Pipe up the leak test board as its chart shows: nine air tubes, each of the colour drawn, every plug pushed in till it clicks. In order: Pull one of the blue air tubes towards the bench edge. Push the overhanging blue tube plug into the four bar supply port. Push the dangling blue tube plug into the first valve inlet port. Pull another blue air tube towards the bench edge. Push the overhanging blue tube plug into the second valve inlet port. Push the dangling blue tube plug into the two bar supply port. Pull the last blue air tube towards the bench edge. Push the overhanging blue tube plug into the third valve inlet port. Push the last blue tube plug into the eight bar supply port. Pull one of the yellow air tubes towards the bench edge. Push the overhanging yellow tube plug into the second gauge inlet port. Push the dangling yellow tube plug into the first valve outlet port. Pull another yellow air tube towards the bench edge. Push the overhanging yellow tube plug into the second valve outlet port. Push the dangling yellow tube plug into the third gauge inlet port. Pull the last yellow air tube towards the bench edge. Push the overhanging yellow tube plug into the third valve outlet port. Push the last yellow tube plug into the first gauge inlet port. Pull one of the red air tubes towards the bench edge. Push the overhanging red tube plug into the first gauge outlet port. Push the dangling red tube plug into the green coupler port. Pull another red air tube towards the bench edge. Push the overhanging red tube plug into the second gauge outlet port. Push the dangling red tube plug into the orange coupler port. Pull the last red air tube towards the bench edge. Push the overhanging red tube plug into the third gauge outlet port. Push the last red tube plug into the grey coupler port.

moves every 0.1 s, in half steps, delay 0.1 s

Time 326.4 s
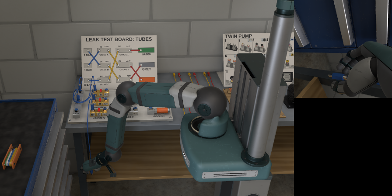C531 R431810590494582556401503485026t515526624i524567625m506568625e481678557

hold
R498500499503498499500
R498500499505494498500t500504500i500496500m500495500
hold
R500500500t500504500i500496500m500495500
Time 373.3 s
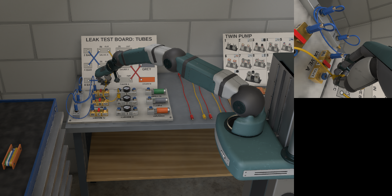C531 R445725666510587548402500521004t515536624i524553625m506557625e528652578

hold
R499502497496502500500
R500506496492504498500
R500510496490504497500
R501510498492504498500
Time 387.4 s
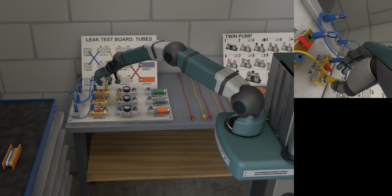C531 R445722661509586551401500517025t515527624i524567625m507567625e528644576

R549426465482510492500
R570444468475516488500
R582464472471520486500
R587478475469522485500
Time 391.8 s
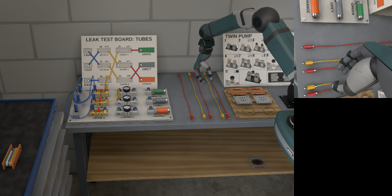C531 R574708639545579458442562553026t515526624i524567625m507567625e612610579

R498608499
R498604499502502501500
R500598500
R500576500
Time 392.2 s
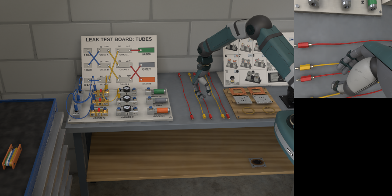C531 R573730639544579458442561554026t515526624i524567625m507567625e608620585

R500554500
R498536499
R499528497502500501500
R500518484
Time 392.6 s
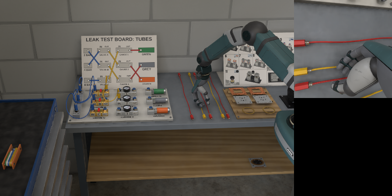C531 R573741639544579458442561554026t515526624i524567625m507567625e606627588

R501506469
R503504449
R504504438m500502500
R504504431i501502501m500502501
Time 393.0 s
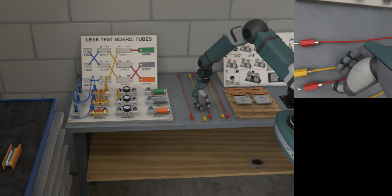C531 R573742632543580459442560555024t515526624i523566625m507566625e606624586

R505502429m500503501
R504502431
R505504434i501502500m500503501
R503504440
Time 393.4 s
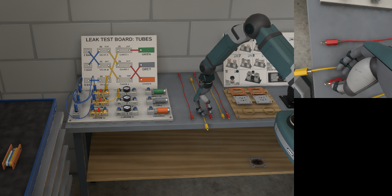C531 R574742619543580459442559555025t515526624i524567626m506566625e605617581

R504502452
R503486470m500503501
R502468485498498499500m500504501
R498454492504492502500m500502500
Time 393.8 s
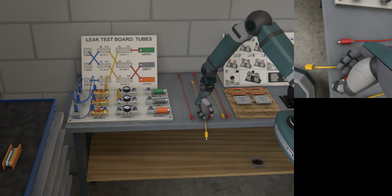C531 R574740611543580459442560555027t515526624i524568625m506569626e604613576

R495454488508486507500i499499500m500499499
R490468481515478510500m500498499
R489488478518474512500
R488500477520472513500m500499500
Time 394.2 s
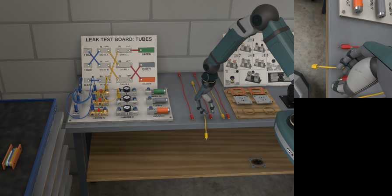C531 R573733609543585471432552552027t515526624i524568625m506568625e607605571

R488504477520472513500
R488504475521472512500
R488504475521472512500
R488506475521472512500
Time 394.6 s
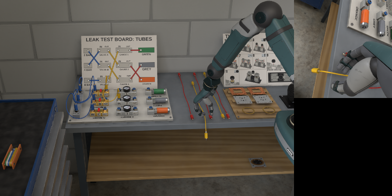C531 R570734605538592495417537542026t515526624i523567625m506568625e608600564

R488506475523472513500
R488506475524472511500
R490506476522474510500
R492504482518480508500
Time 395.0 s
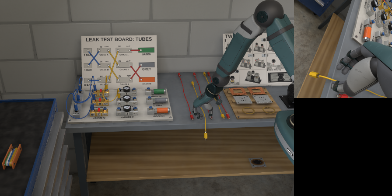C531 R568735601531594514408525531026t515526624i523567625m506568625e607599562

R494502485512486507500
R496502491507492504500
hold
hold
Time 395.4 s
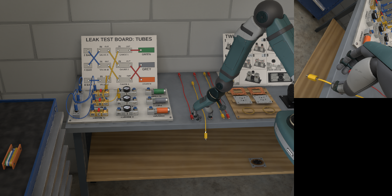C531 R567736599526594524405520525026t515526624i523567625m506568625e606598560

hold
hold
R501520494499498497500
R501544487499494497500
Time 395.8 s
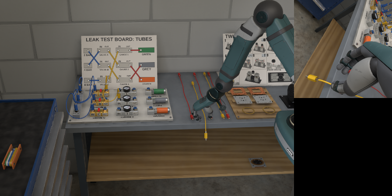C531 R567737599526593524405520524026t515526624i523567625m506568625e605599560

R502570485498492495500
R505580487498494495500
R512576495
R513562505500502500500
